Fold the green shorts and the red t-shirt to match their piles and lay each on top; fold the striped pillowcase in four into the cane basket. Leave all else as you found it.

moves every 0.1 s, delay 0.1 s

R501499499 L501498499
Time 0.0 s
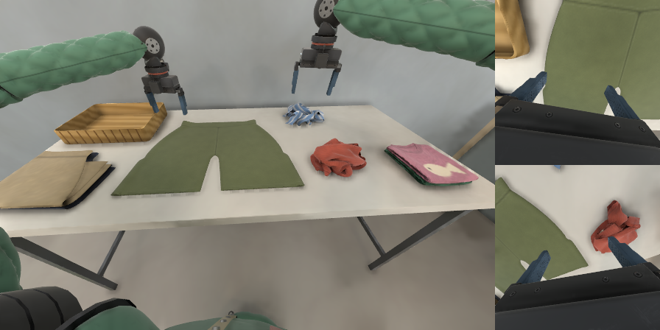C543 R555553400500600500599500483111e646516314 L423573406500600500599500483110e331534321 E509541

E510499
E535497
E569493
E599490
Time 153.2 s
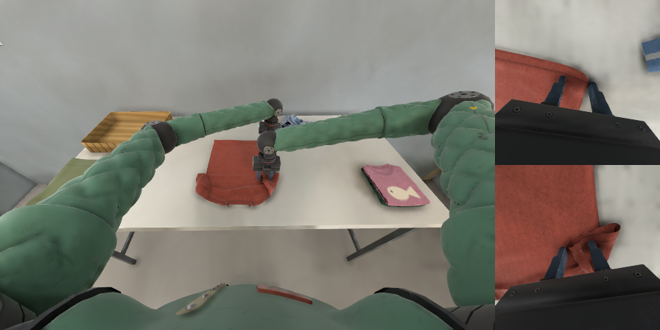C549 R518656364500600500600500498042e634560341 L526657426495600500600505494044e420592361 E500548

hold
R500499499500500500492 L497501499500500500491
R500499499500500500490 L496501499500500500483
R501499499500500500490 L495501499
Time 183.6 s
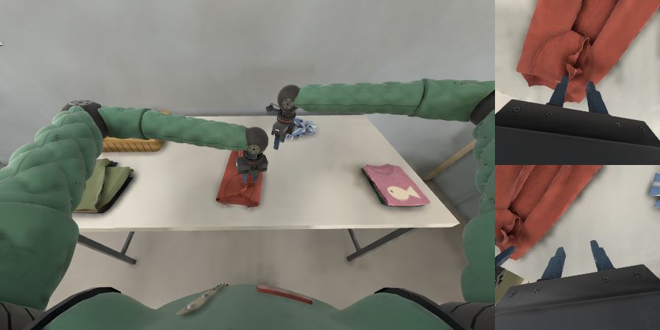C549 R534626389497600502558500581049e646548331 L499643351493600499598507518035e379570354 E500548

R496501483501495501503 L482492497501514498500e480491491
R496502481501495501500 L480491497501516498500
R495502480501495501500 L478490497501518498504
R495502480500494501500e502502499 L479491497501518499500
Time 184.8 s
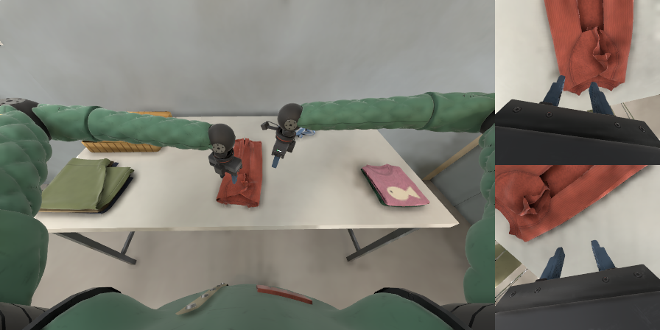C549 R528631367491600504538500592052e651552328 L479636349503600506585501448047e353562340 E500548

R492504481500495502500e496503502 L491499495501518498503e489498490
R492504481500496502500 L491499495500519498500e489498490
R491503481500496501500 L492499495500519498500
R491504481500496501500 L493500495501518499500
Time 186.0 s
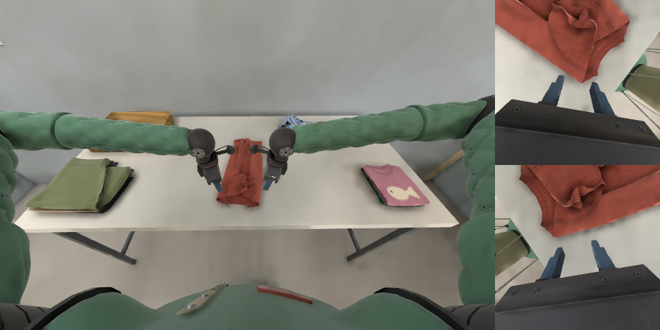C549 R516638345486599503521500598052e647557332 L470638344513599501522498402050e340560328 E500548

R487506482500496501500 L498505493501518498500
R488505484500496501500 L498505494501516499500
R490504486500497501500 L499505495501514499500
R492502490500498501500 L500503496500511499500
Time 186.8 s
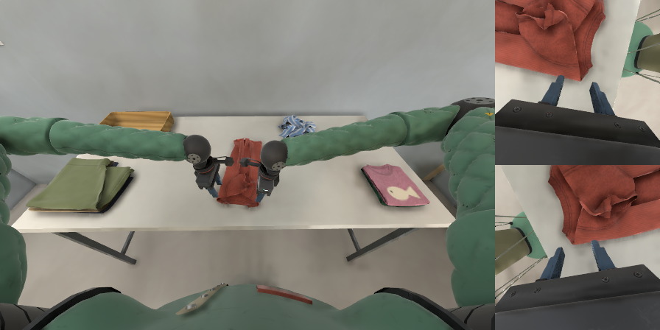C549 R508641335483599502512500599052e641562337 L469642340517599497485500401050e338561326 E500548

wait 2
R501499499
R502500499
R502500499
hold
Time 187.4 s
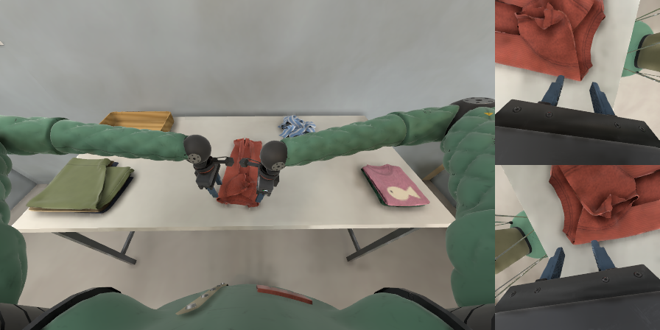C549 R509642335483599502512500599052e641562337 L469642340517599497484500401050e338561326 E500548

hold
R502497508e503496499 L501496507
R504494517e504493498 L501494516
R507491528e507492496 L502491526
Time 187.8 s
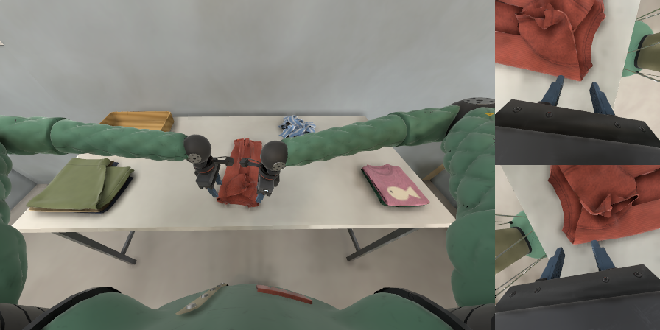C549 R509642336483599502512500599052e641562337 L469641341517599497484500401050e338561326 E500548

R508490536e507492496 L503491534500499500500
R508490543e503491498 L504489540
R509491546e501494499 L504491543
R508492546e500495500 L504492543e513496514
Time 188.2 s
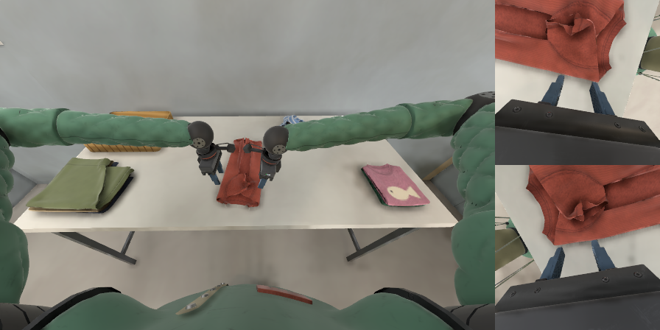C549 R512638353483599502512501599052e644557335 L470638357517599497485499401050e341558330 E500548

R507493547e497498502 L505493544e516497516
R505494546e494498505 L505494544501499500500e517497516
R504497545e492499507 L505497543
R502497546501500500500e489500509 L506497544
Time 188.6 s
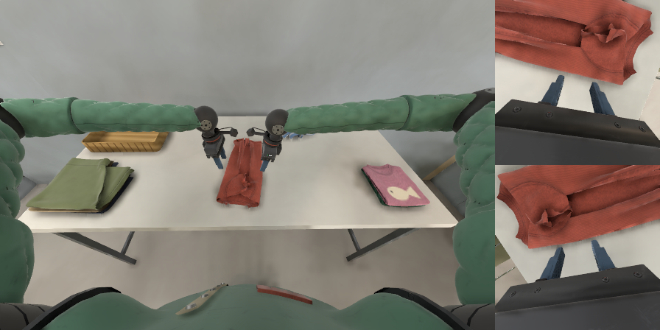C549 R515636370483599501512501599052e643555335 L472636373517599497486499401050e346556334 E500548

R501498546501500500497e485504511 L506498545
R500500547e484505512 L507500546
R500503546e482505513 L508502545
R500504546 L509504545
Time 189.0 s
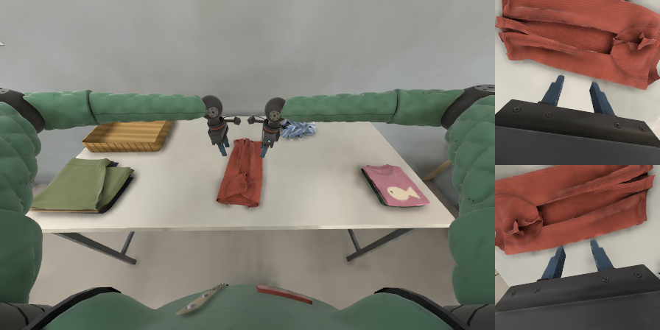C549 R516636389483599502512500599049e638555338 L474636392517599497486500401050e353556340 E500548

R500505546 L510505545
R500507546 L510507545
R500508545e475511515 L511509544e534511521
R500508540e476509514 L510509540e533510519
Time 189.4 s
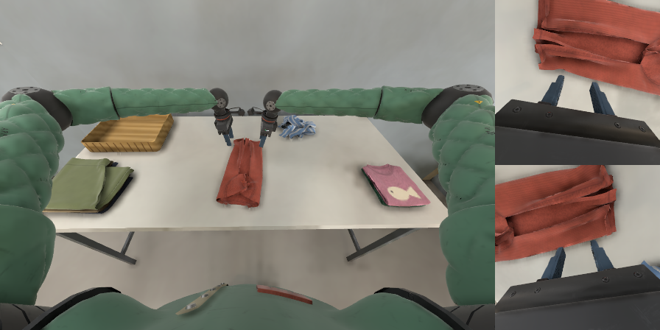C549 R516638409483598502512500599049e631557343 L479638412517599497486499401050e364558347 E500548

R500508535e477509513 L509508535e530510516
R500507526 L507506526
R500504518 L505504518
R500501509 L503501509
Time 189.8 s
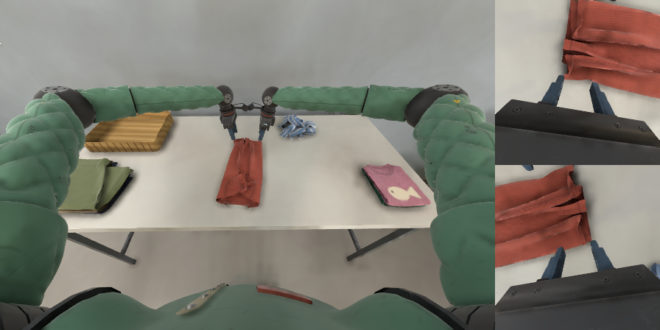C550 R516642424483598502512500599049e624559347 L482642426517599497486499401050e374560352 E500548

hold
hold
hold
hold
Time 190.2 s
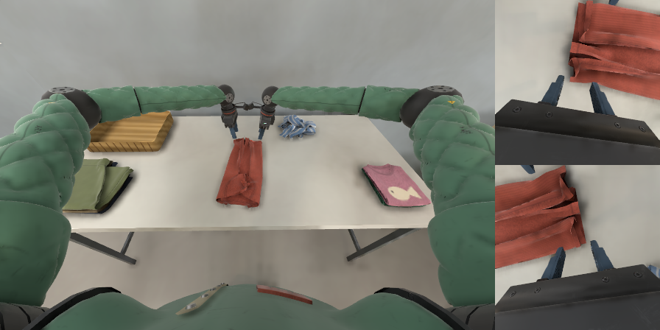C550 R516643427483598502512500599049e623560348 L483643429517599498486500401050e376561353 E500548

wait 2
R499499499
L499498499
hold
R500498499
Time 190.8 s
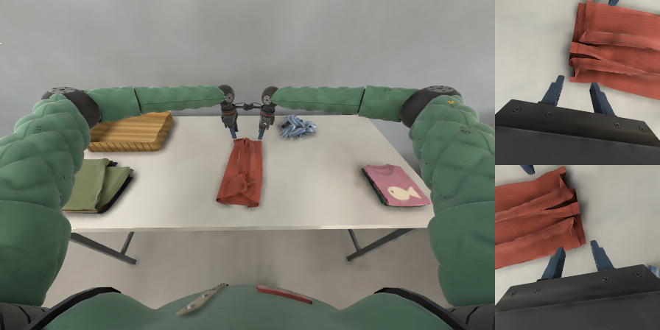C550 R516643427483598502512500599049e622560348 L483643429517599498486500401050e376561353 E500548

hold
R499501499 L501502499
R497505499499500500500 L503506499499500500500
R495511499498500501500 L504511500498500500500
R494515500497500501500 L505515500497500500500
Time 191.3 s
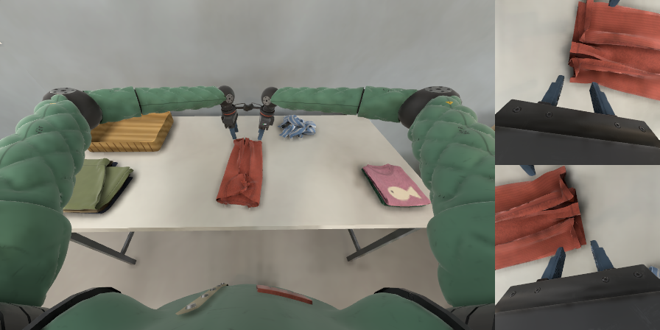C550 R516644427483598502512500599049e622561348 L483644429517599497486500401050e377562353 E500548

R495517499497500500500 L504517500497500501500
R496516499498500500500 L503516499498500501500e516512506
R497514498499500500500 L501514499499500500500e512511504
R499512498 L501511498
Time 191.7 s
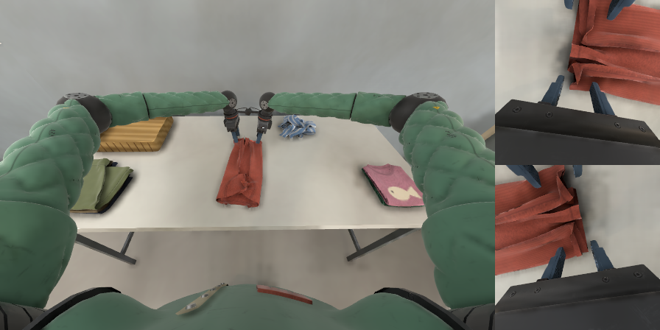C550 R513651427482598498512505599049e619565349 L485652429516598493486495401050e380566354 E500548

R500510498 L500510498
R501507499 L500507499
R501504500 L499504500
R500502500 L500502500
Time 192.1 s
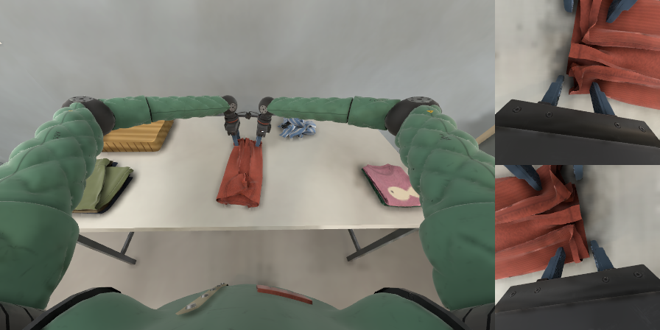C550 R513656427482598497512505599049e618568350 L485656429516598493486495401050e381569355 E500548

R500502499
hold
hold
R500502497500500500491e493503503 L499501498500500500490
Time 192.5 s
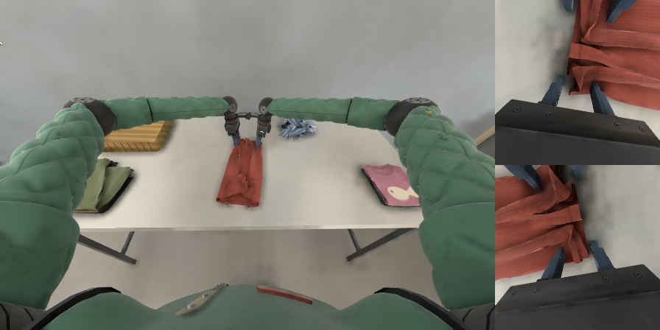C549 R513656427482598497512505599049e617569350 L485657430516598493486495401049e382569355 E500548

R500502495500500500482 L499502496500500500481
R500502494 L499502494
R500502494501500500479 L499502493499499500472
R500502495 L499502492
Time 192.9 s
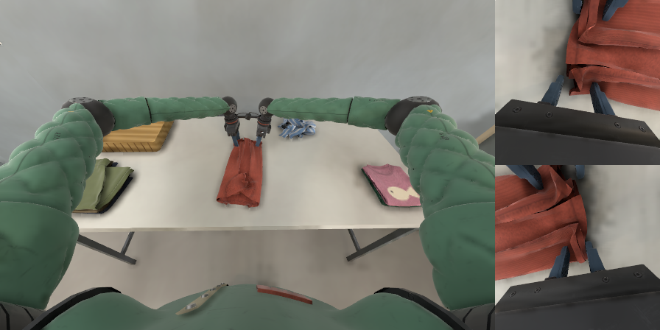C549 R513656426482598497512506599024e618568350 L485657429517598494486496401050e381569355 E500548

R500503495501500500490 L499502492499500501463
R499503494 L499502492
R499503494500500500494 L499502494499500500490
R499503493500500500494 L500502495500500500493
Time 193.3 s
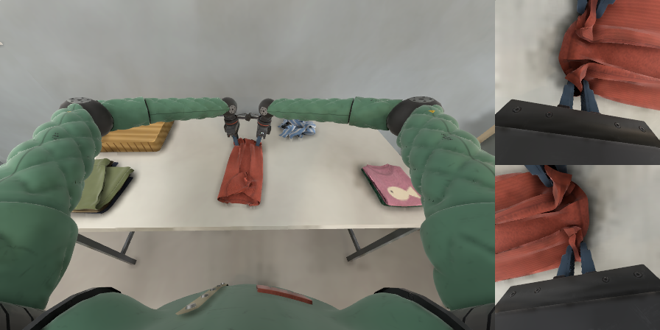C549 R513656424482598497512505599007e619568350 L485657427516598493486495401014e380569354 E500548

R500504494 L500502494500500500493
R500503495 L500502495500500500493
L499502497500500500495
hold
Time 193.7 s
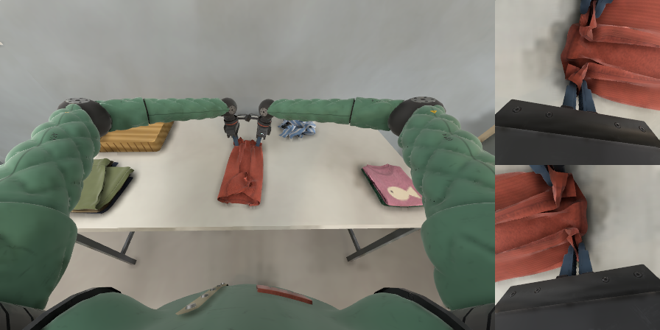C549 R513656423482598498512505599007e620568349 L485657425516598493486495401006e379569354 E500548

L500503498
hold
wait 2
L500503498500500500490
hold
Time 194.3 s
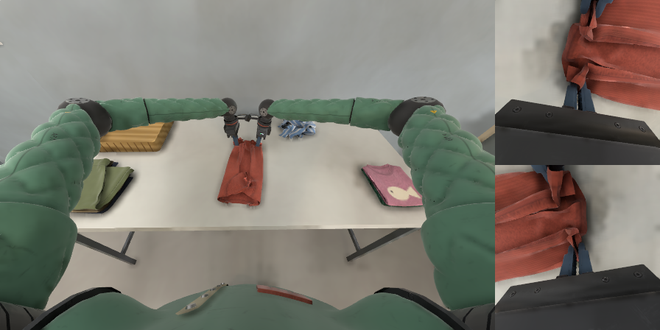C549 R513656423482598498512505599007e620568349 L485657425516598493486495401004e379569354 E500548

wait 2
R500499497 L499498497
R501495496501500500500 L498494496502500499500
R501488494503500499490 L497487495503500499500e498495500
R501481492504500499500 L496480494503500500500
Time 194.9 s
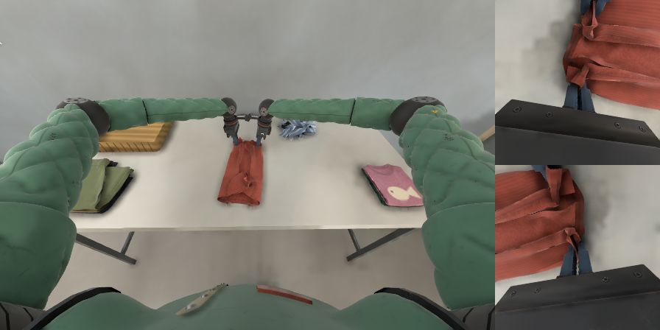C550 R513656422482598498512504599006e620567348 L484656424516598494486496401004e378569353 E500548

R501476490 L495476492503500500500
R501477489502500500500e503492499 L495478490
R500478489e501492500 L494478489
R500479488e501493500 L495478488
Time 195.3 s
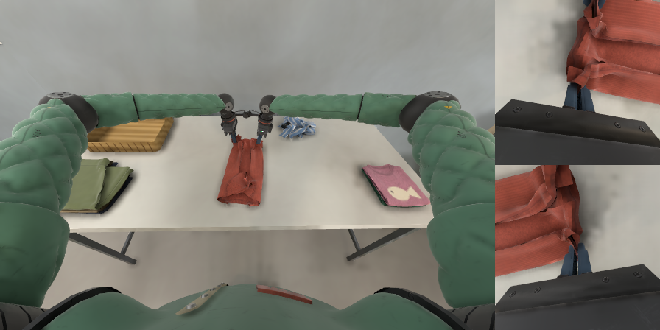C549 R513648419483598502512500599005e624562347 L482648422517599498487500401004e372563351 E500548

R499480486e502495499 L495480487
R499480485e502496499 L495480486
R499480483e502494499 L495479485
R498482482 L495481484
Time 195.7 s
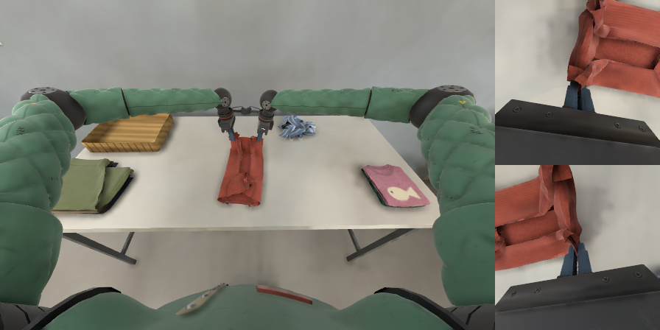C550 R513640414483598503512499599005e627558345 L480640417517599497487500401004e368559349 E500548

R498482483 L496482485
R498485485 L496485486
R499489488 L497490489
R499492491 L498492492
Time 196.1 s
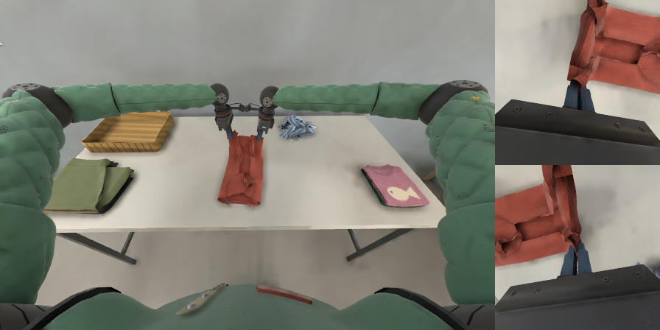C549 R512634408483598503512499599005e630555344 L479634411517599497487500401004e363556346 E500548

hold
hold
L500499499
hold
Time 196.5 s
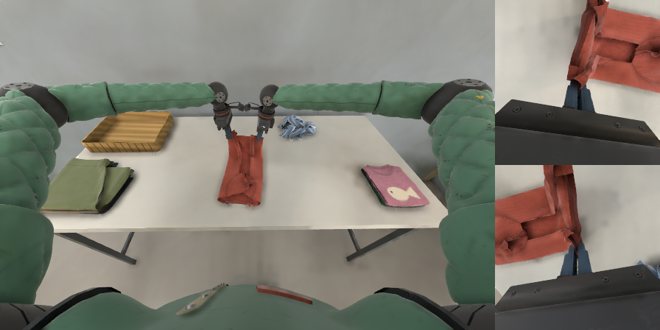C549 R512632406483598502512500599005e630554343 L478632409517599497486499401004e362555345 E500548

R500498498
hold
R500498498 L500498498
R500498498
hold
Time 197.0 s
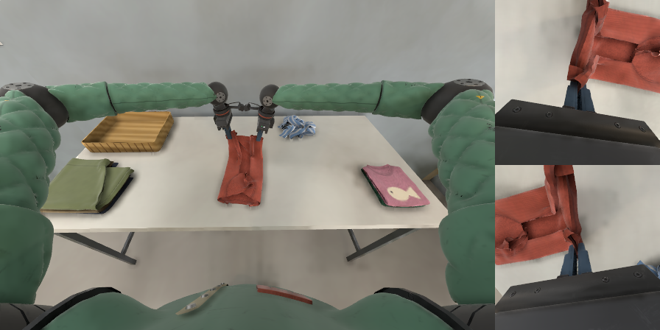C549 R512632405483598502512500599005e630554343 L478632409517599497486499401004e362555345 E500548

hold
hold
R500493492 L499493492501500500500
R499487485 L498487485
R498481477502500500500e503492498 L496481477502500500500e499500499
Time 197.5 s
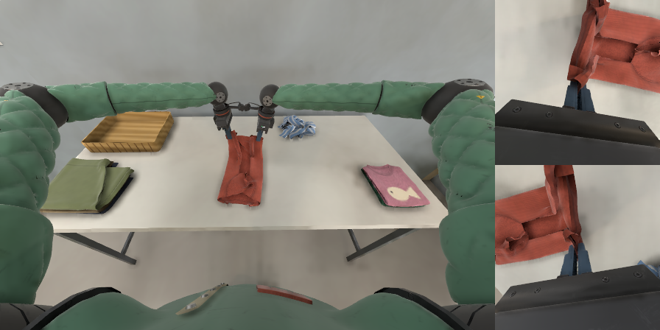C550 R512631404483598502512500599005e631554343 L478631408517599497487500401004e361555345 E500548

R497480471e500495499 L495480472502501500500e489492492
R496481467502499500500e504493497 L495481467e488491491
R496484465e504493497 L495482466502500499500e486493489
R496487465502500500500 L495488465502500500500e486496489
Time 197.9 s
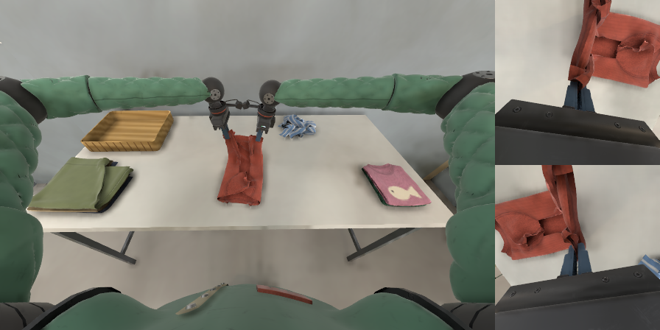C549 R510623393483598505512497599005e634548341 L476623398517598500486503401004e355550341 E500548

R496494464502500499500 L495494464502500500500
R496497464503500499500 L496497464502500500500
R497502464503500499500 L496502464503500500500
R497509463503500500500e500503500 L497509464504500500500
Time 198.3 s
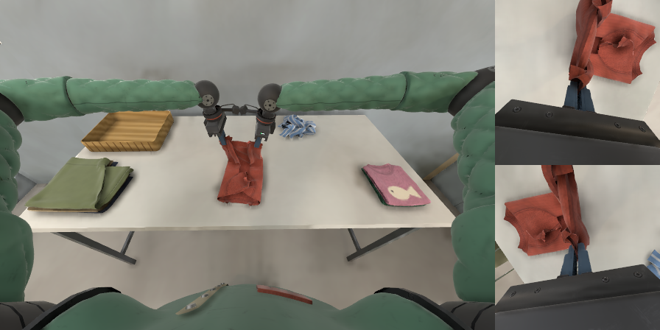C549 R508619379483598509512493599005e637546339 L474620383518598504486506401004e348548335 E500548

R497514462504500500500e501506500 L497513463504500499500
R497517464504500499500 L497516464504501499500e491511491
R497519464504500499500 L496520464504501500500e491513492
R497518466504500500500 L497518466504500500500
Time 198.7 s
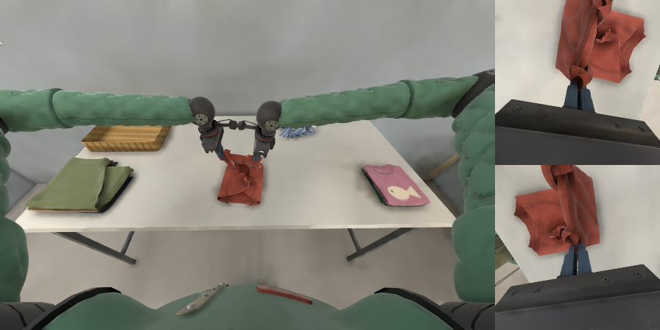C549 R506626363484598515512487598005e637548340 L472626367519598510486513402004e341551329 E500548

R498520466504500500500 L497520466503500500500
R498521468504500499500 L498520468503500500500
R498522468504500499500 L498522468504500499500e496514494
R498523470503500500500 L498523469504500499500e495515494
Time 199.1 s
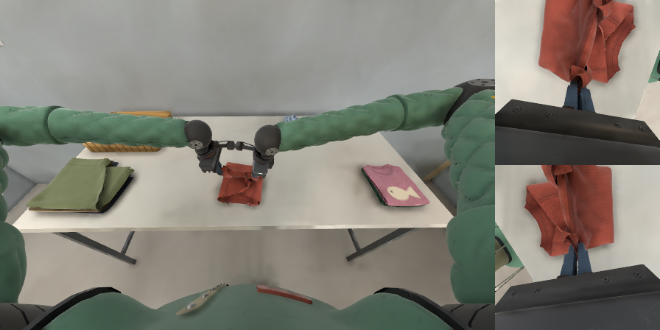C549 R505634351485597519512482598005e636554341 L471635355519597514486517402004e338557327 E500548

R499524470503500500500 L498524469503500500500
R499523474503500499500 L498522474503500500500
R499521477503500499500 L498520478503500500500
R500517483 L499516483
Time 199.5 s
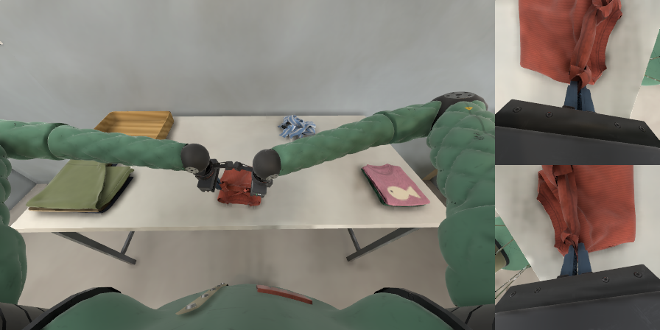C549 R504644339485596524512478597005e633562343 L470644344520596519487522403004e337563324 E500548

R500511488502500500500 L500511488501500500500
R501505493 L501505493
hold
hold
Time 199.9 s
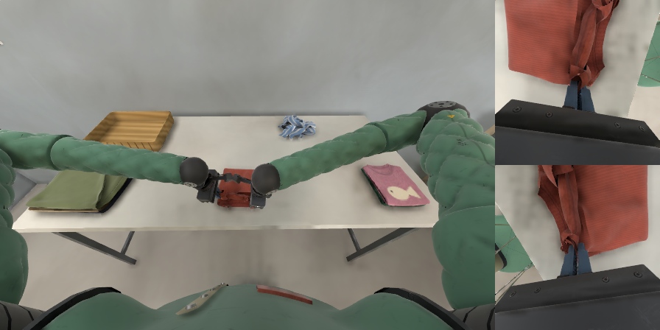C549 R503650334486595526512475596005e631568344 L469650339521596521487524404004e336568323 E500548

L500499499
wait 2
R501499500
R502500500
R502500500
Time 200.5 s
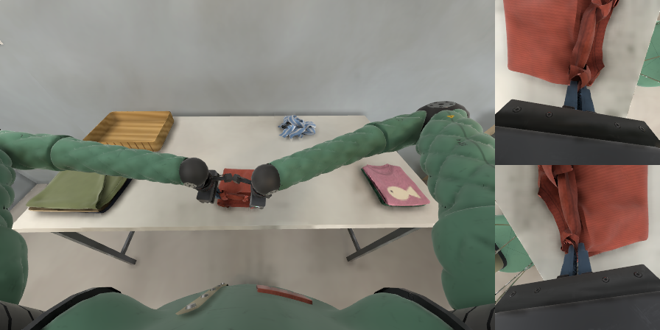C549 R503650334486595526512475596005e631568344 L469650339521596521487524404004e336568323 E500548

hold
hold
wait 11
R501499498499500500510 L501499499500500501510
R501499498497500500517 L501499498498500501518
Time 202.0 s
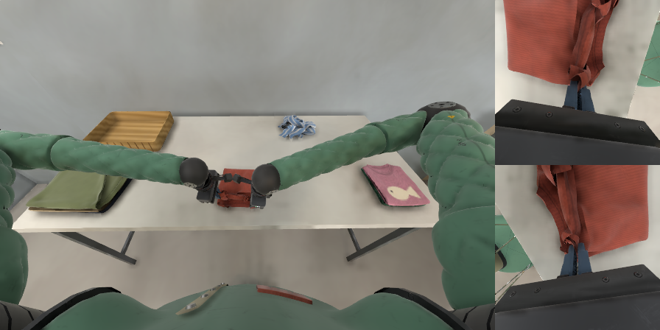C549 R504650335486595526512476596005e631568343 L469650339521596521487524404004e336568323 E500548

R501499496496500501500 L501498496496500501500
R500498494495500501511 L500498493495500500511
R499498488493500501500e503498499 L500498488493500501500
R499496484491500501505e501497499 L499497484491500501505
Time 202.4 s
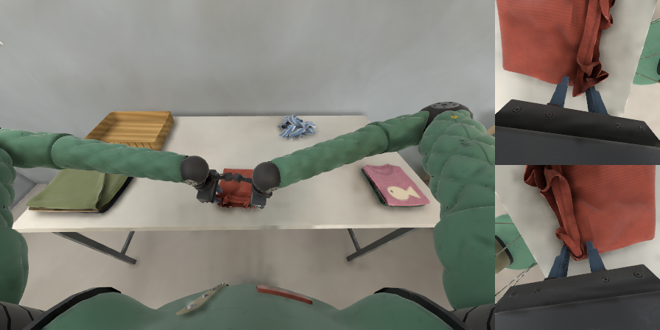C549 R503650333485597520512482598033e632568343 L469650337520597515487518403033e336567323 E500548

R499493482490500501500e503496499 L499493483490500501500
R499489483489500501504 L498489483489500501504
R500481490492500501500 L498481490492500501500
R502475497496500501500 L498475497496500501500e500482501
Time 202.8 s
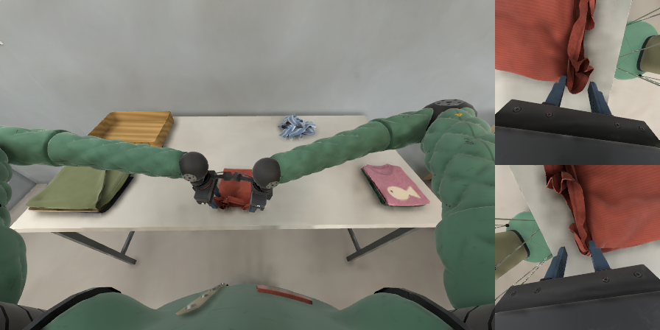C549 R503647326483598506512496599042e632566343 L468647330518598501486503401042e336565323 E500548

R504475501498500500500 L499474501498500501500e499483501
R503480502 L500479502
R502489501499500500500 L500488501
R501495500499500500503 L500495500499500500503
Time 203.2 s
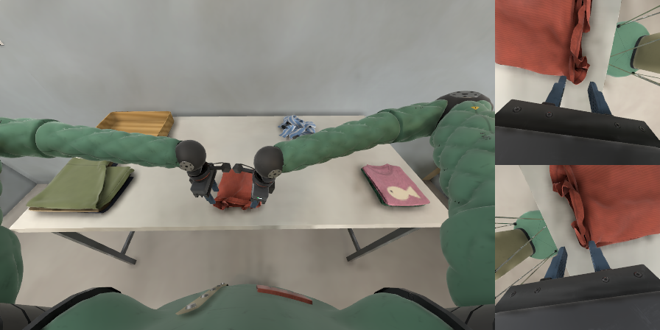C549 R503638327483598503512499599042e634560342 L467638331517599498486501401042e335559323 E500548

hold
hold
hold
hold
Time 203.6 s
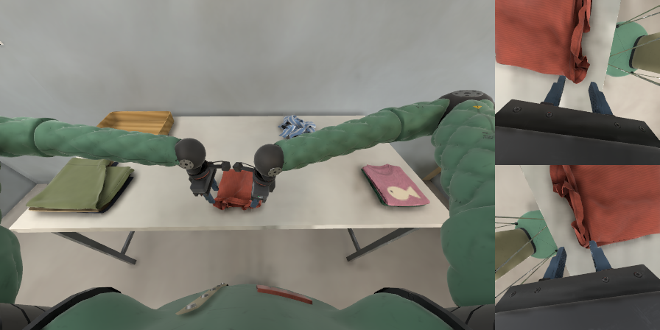C549 R504638327483599502512500599045e635560341 L467637331517598497486500401045e335559323 E500548

hold
hold
hold
L502500500
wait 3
R502496508501499500503 L502495507
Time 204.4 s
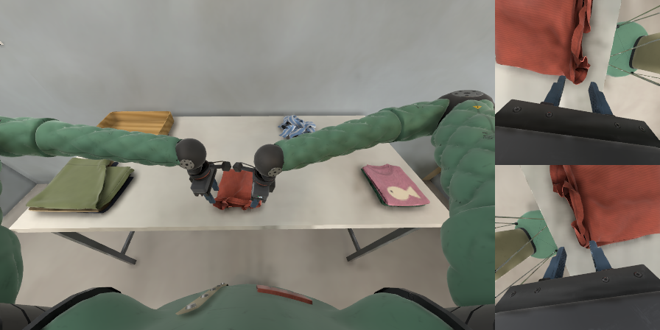C549 R504638327483599502512500599045e635560341 L467638331517598497487500401045e335559323 E500548

R504493518501499500506 L503492516500500500506
R506491529 L505491526500499500500
R507491536500499501505e510490493 L506492534500498500508
R507493543e509491494 L506493539
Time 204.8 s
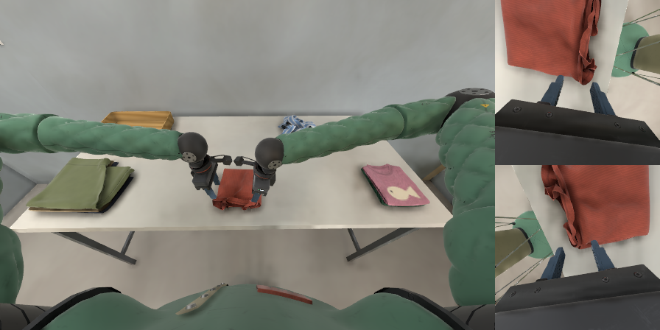C549 R505636334483599502511499599051e637558340 L468636338517598497487500401051e336558325 E500548

R507496546500499500500e505494497 L506495543501498500500
R507500547e502499499 L507500545e516498516
R507504545500499500500e500502500 L507504544501498500500
R506507542 L506506540
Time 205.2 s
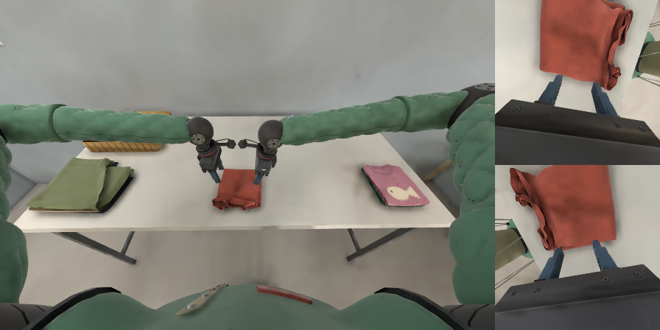C549 R508635353483598501510500600056e639554338 L471635355517598498490500401056e341556329 E500548

R505510536501499500503 L506510535
R503509526 L504510526
R502507518 L503507518500499500500
R501503508 L501503508
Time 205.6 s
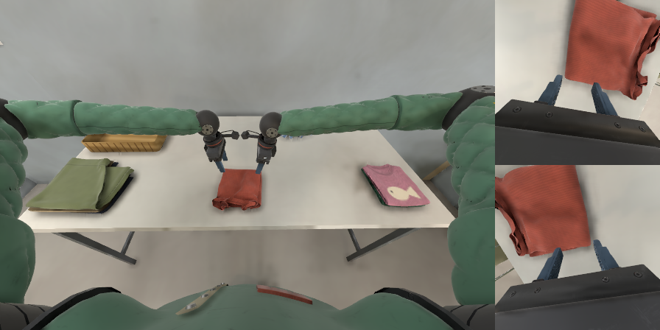C549 R510639368483598501509500600059e639556338 L473639370517598498491500400056e346557334 E500548

L501500502
R500498499
hold
hold
